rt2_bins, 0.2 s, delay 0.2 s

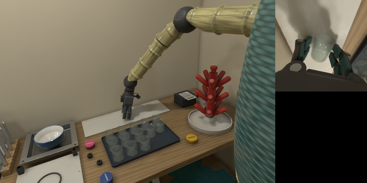R 926 -163 38, 13 20 -97, -83 56 1, 66. Camera 72 430 673, 70 -58 -42, -67 -74 -9

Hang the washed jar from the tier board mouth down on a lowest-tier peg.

0 129 130 127 105 143 127 104
